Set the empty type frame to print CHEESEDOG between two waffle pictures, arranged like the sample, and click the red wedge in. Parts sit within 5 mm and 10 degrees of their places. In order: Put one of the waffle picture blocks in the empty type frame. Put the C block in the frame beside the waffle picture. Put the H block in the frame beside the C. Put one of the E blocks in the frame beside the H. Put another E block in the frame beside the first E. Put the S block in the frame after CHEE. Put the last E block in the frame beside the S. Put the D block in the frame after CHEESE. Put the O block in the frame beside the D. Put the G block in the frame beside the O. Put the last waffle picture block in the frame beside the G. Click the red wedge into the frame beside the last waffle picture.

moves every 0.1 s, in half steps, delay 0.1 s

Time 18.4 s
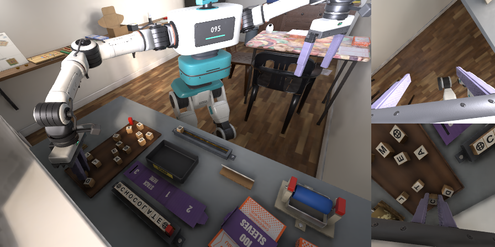C542 R402628328483599498512500401023e409549403 L618580398500600500407500462128e645524467

R500488500
R500476500500500500492e499488504
R502462499
R505450503500502500500
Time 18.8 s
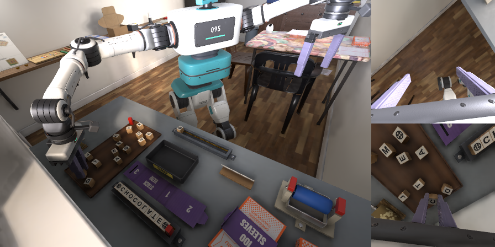C542 R402626328483599498512500401023e409548403 L618580398500600500407500462128e645524467

R520446511500506500500
R539446520501510502500
R568458533501516502500
R590472545502520499500
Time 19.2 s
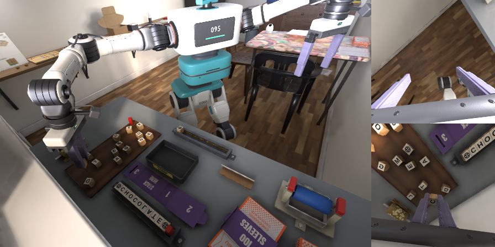C542 R409613331482598498506499400023e407545406 L618580398500600500407500462128e645524467

R602486552502524499500
R608496557501526498500
R611502556501526498500e508488491
R611502556501528498500
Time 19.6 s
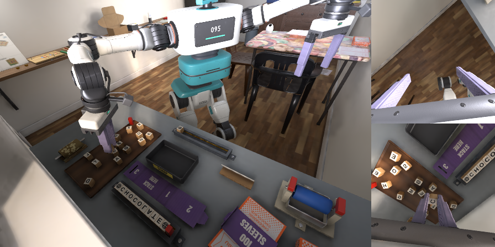C542 R432610343482598501488499401023e406545407 L618580398500600500407500462128e645524467

R611502556501528498500
R612502558501526498500
R612504558502526499500
R613506555502526499500e543472461
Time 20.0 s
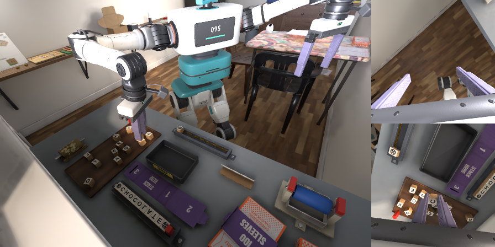C542 R456610355483598504468499405023e410542403 L618580398500600500407500462128e645524467

R613516555501526498500
R611524556501526498500
R605532553503526497500
R594534546501522498500
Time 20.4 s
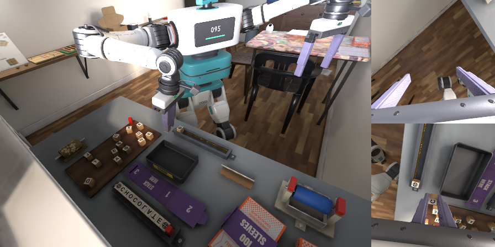C542 R480614367484598508450499414023e421537393 L618580398500600500407500462128e645524467

R570528534501516498500e544492473
R541520522501510498500
R519510509
R507502502499502498500
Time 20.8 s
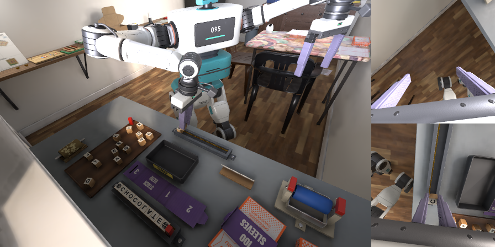C542 R493619374485598511441500420023e432536386 L618580398500600500407500462128e645525467

hold
hold
R498514501
R498528501
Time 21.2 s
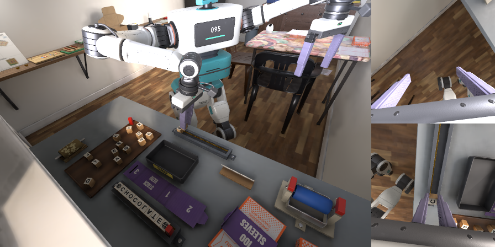C542 R494619374486599510440500420023e432536386 L618580398500600500407500462128e645524467

R498528501
R500522500
R500516500
R497510497
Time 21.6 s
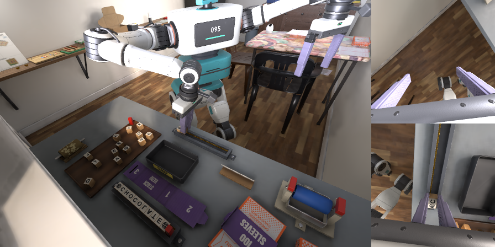C542 R493625374486598510440500420023e433538386 L618580398500600500407500462128e645524467

R496512499
R497514503
R497510503
hold
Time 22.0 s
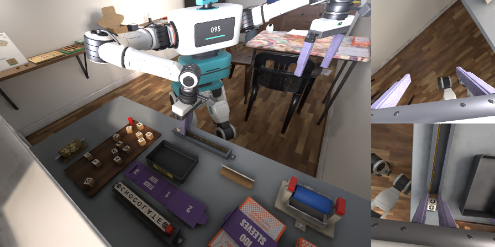C542 R493627374486599510440500420023e432540385 L618580398500600500407500462128e645525467

hold
R500500500500500500510
R500500500500500500509
hold
hold
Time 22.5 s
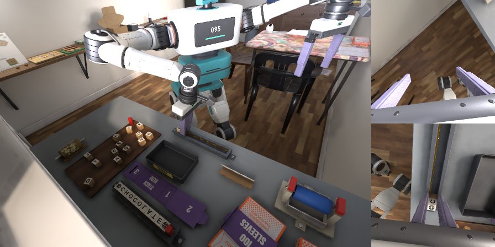C542 R493627374486599510440500420032e432540385 L618580398500600500407500462128e645525467

R500494500
R500484500
R492470502500502500500
R476456505499508498500
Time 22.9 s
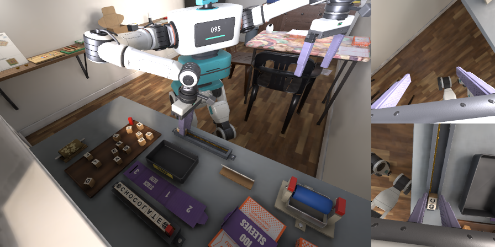C542 R493626374486599510440500420032e432539386 L618580398500600500407500462128e645525467

R448448508497518497504
R415450514496528495500
R388464517495538495500
R374482519493542496500
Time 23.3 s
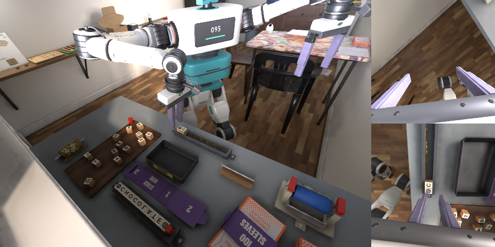C542 R481615376490599510430500429032e418539396 L618580398500600500407500462128e645525467

R369502521493544496500
R367516521493546496500
R370526518493544498500e451588635
R378532518491540498500e475572624
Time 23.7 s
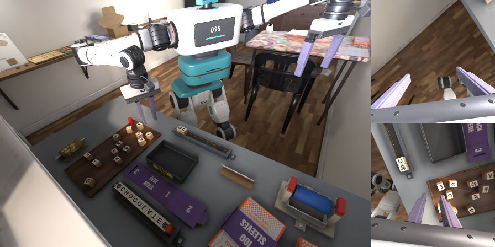C542 R453614381498600505410501456036e396556424 L618580398500600500407500462128e645525467

R402530513494532500500e486540597
R430522509497522503500
R462512505497512503500
R485504500499504502500
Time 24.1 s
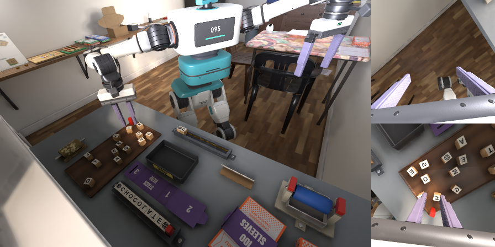C542 R432620384501600501402501479036e392567446 L618580398500600500408500462128e645525467

hold
hold
hold
R498516501
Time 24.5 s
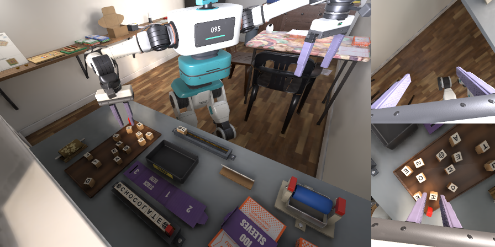C542 R430621384500600500402500481036e392567448 L618580398500600500408500462128e645525467

R496532501500502500500
R496536501
R500530500
R500518500
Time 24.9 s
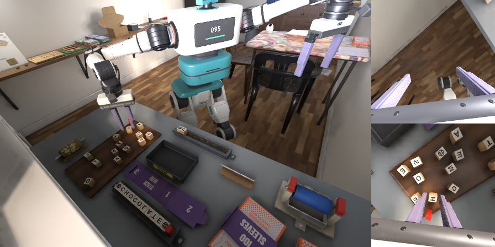C542 R429625384500600500402500482036e392567449 L618580398500600500407500462128e645525467

hold
hold
hold
R500500500500500500480
hold
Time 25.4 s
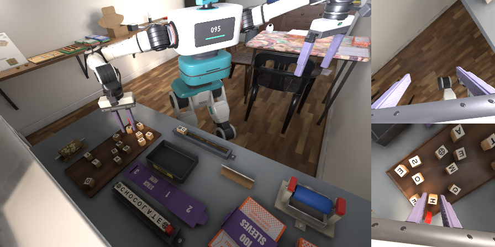C542 R429629384500600500402500482036e392567449 L618580398500600500407500462128e645525467

hold
hold
hold
R500500500500500500492
R500494500
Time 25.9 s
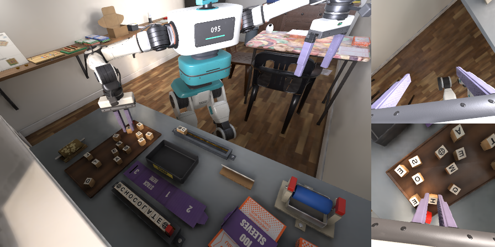C542 R429629384500600500402500482023e392567449 L618580398500600500407500462128e645525467

R500482500e501506498
R502468499e502506493
R502454499e500496492
R513446496500496500500e498478480
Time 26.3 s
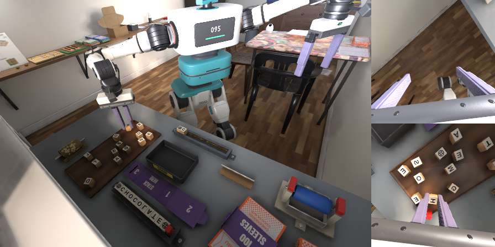C542 R429623384500600500402500482023e392567449 L618580398500600500407500462128e645524467

R536446494500488500500
R567452487500478500500
R600464480500468500500
R623480478502462499500
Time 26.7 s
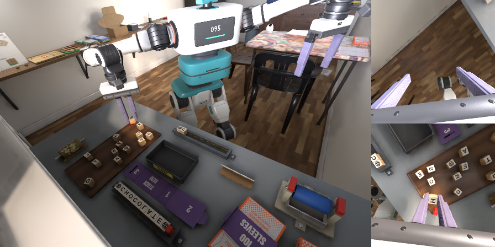C542 R440612382500600499405500470023e392562441 L618580398500600500408500462128e645524467

R633494477502458499500
R636508474499456498500
R638520473499456498500
R632528475499460498500e585456391
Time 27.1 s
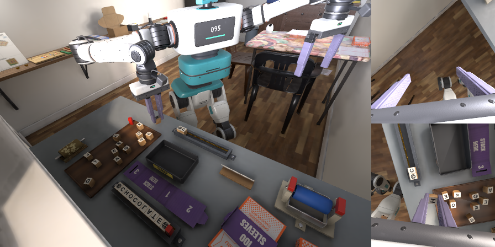C542 R466611377499600500417499444023e401549414 L618580398500600500408500462128e645524467

R624534477499462496500e588464408
R600532480499468496500e575480433
R567524485499478496500e553496458
R535514492499490498500
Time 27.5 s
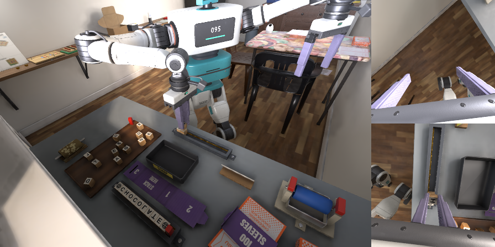C542 R494618372499600501438500422023e421542392 L618580398500600500407500462128e645525467

R512506497499496498500
hold
hold
hold
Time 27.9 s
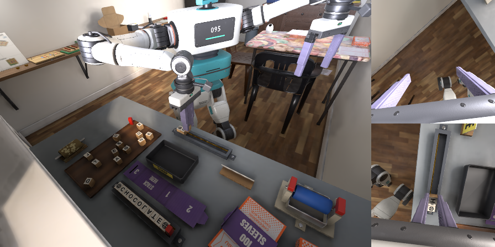C542 R497619372500600500440500420023e425542390 L618580398500600500407500462128e645525467

R502512499
R502524499500502500500
R499528498
R499522498
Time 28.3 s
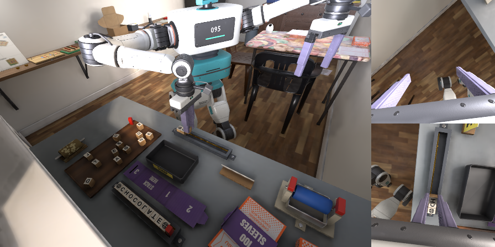C542 R497623372500600500440500420023e425543389 L618580398500600500407500462128e645525467

R499514498
R498510499
R496512501
R497514503
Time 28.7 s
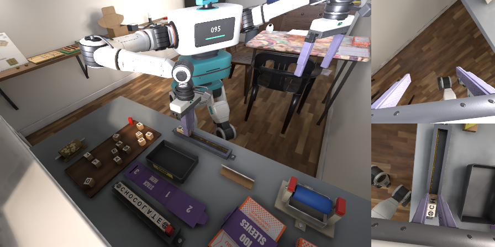C542 R497626371500600500440500420023e425544389 L618580398500600500407500462128e645525467

R497510503
hold
R500500500
hold
R500500500500500500510
R500500500500500500509
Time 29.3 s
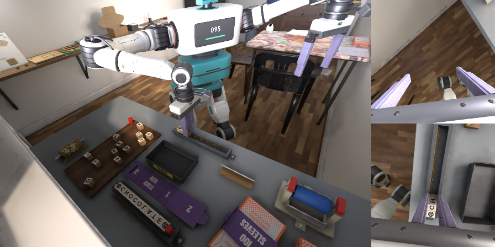C542 R496628372500600500440500420023e425545389 L618580398500600500407500462128e645525467

hold
hold
R500498500
R500488500
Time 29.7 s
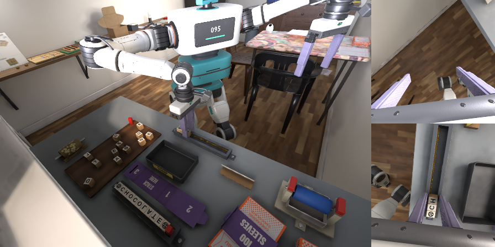C542 R496628372500600500440500420033e425545389 L618580398500600500407500462128e645525467

R498476501500498500500
R487462504500488500500
R468450511500474500504
R438448522500452500500
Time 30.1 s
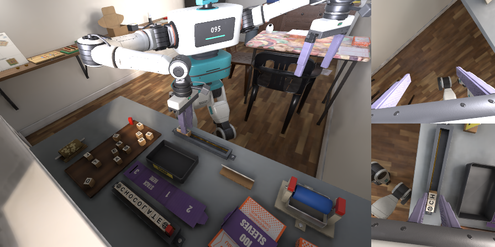C542 R494621372500600500445500416032e423544391 L618580398500600500407500462128e645525467

R413454529500432500500
R395472534501418502500
R386492539501412502500
R385510541501410502500
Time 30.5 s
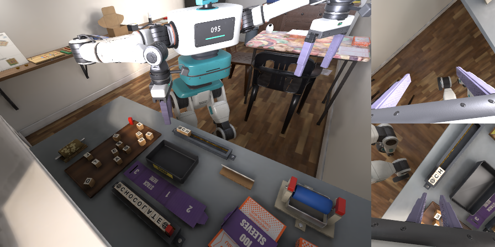C542 R474613379501600499497499400036e407547406 L618580398500600500407500462128e645525467

R388520538501412502500
R392528537501416502500e461552619
R400532535501422502500e476548613
R426526525501442504500e486530583
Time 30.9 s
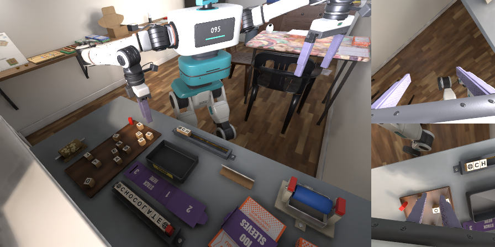C542 R450618387501600499558499419036e393558433 L618580398500600500408500462128e645525467

R452518516501464504500e497516547
R477510507501482502500
R492504502501494502500
hold
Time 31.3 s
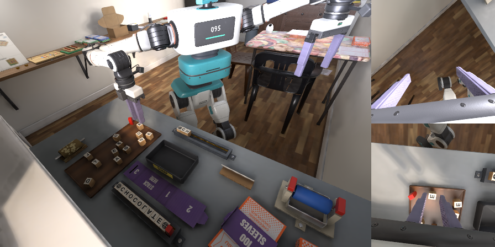C542 R441621390501600500576499435036e392563447 L618580398500600500408500462128e645524467

hold
R499516498
R498530499
R498534499
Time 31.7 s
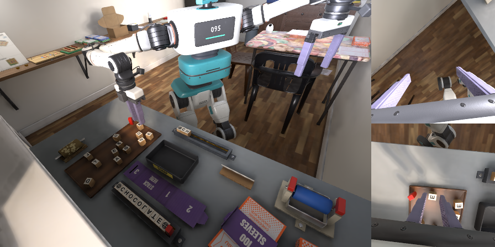C542 R441623390500600500577500436036e392563446 L618580398500600500407500462128e645524467

R500528500
R500516500
hold
hold
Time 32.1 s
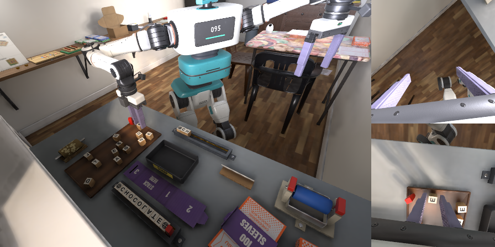C542 R441628390500600500576500436036e392562447 L618580398500600500407500462128e645524467

hold
R500500500500500500480
hold
hold
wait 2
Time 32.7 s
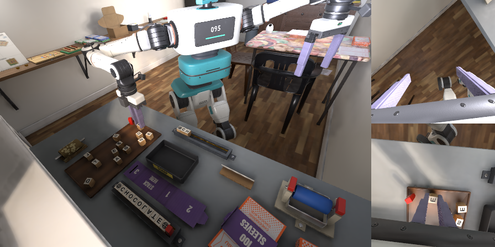C542 R441628390500600500576500436023e392562447 L618580398500600500407500462128e645524467

R500500500500500500492
R500494500
R501484502
R500470500
R502454499e500506494
R513446494500508500500e502502477
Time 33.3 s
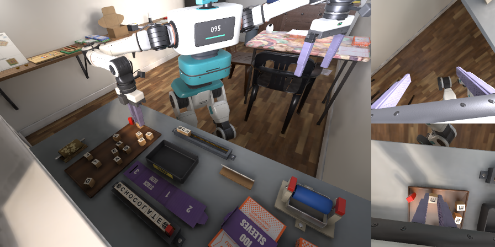C542 R441625390500600500576500436023e392562447 L618580398500600500407500462128e645524467

R532444489500522500500e503486453
R559452479502542499500e513470420
R588466467502564499500e523456390
R609480459500578500500
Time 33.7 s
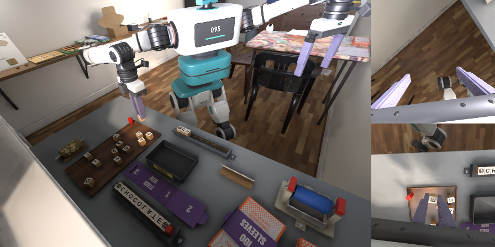C542 R446614388500600500568500427023e393560436 L618580398500600500407500462128e645524467

R617494458499586498500
R621508457499588498500
R621520457498588499500
R617528458498586499500e589464404
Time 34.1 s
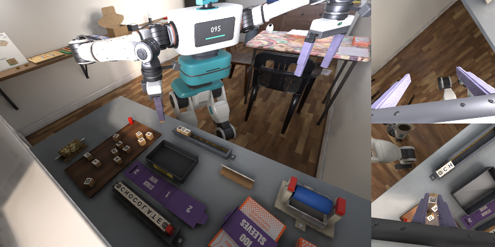C542 R473611378499600501506501400023e405547408 L618580398500600500407500462128e645524467

R609534461497580497500e590474421
R588530467497566497500e577490441
R558524477499544496500e552498464
R532514487499524496500
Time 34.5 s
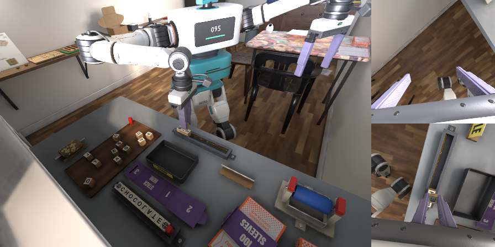C542 R495616371499600501454500411023e425541389 L618580398500600500407500462128e645524467

hold
R501500498
hold
hold
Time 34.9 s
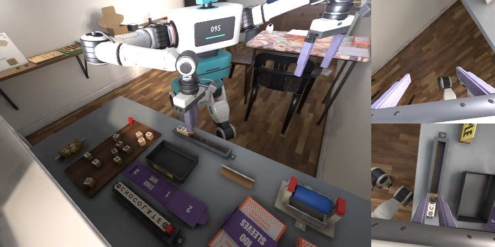C542 R501619369500600500440500420023e429541387 L618580398500600500407500462128e645524467

R498516501
R499528502
R499528502500502500500
R500522500
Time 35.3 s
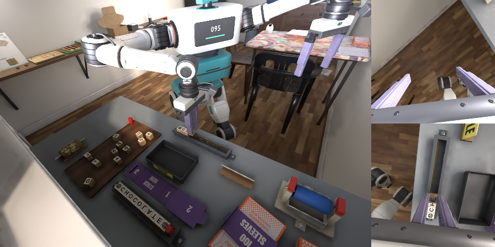C542 R501623369500600500440500420023e429542387 L618580398500600500407500462128e645524467

R499516498
R497510497
R496512499
R497514503
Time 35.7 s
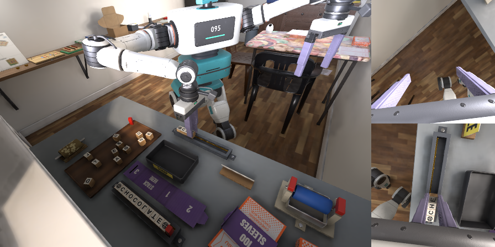C542 R500626369500600500440500420023e429544387 L618580398500600500407500462128e645524467

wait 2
R500502500
hold
R500502500500500500510
R500502500500500500509
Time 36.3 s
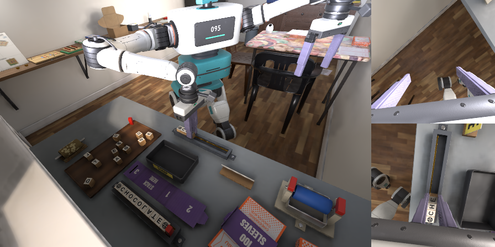C542 R500627369500600500440500420023e428545387 L618580398500600500407500462128e645524467

hold
hold
R500498500
R500488500
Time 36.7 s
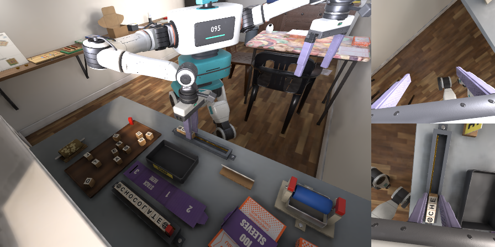C542 R500628369500600500440500420032e428545387 L618580398500600500407500462128e645524467

R498476501500498500500
R488462501500486500500
R474450503500470500504
R450448506500446500500
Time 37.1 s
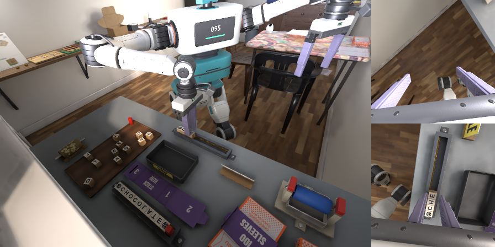C542 R498621369500600500446500416032e427543388 L618580398500600500407500462128e645524467

R429454508500424500500
R415472509501408502500
R408492512501398502500
R405510510501394502500
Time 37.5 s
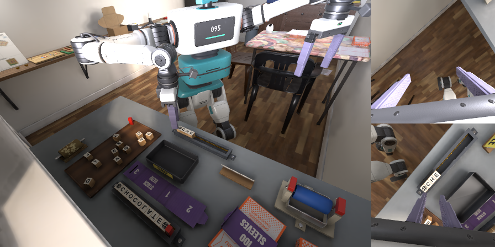C542 R482613371500600500504500400036e414544398 L618580398500600500407500462128e645524467

R405522510501396502500
R412528511501402502500
R422530510501412502500
R443524506501436502500
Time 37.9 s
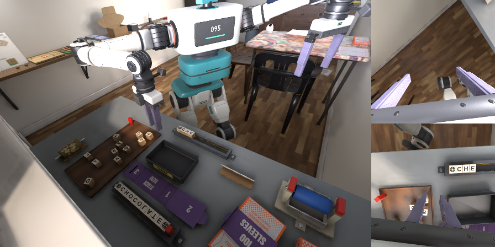C542 R461618373500600500572500431036e401551415 L618580398500600500407500462128e645524467

R466516504500460500500
R484508502500482500500
hold
R500500500501500502500
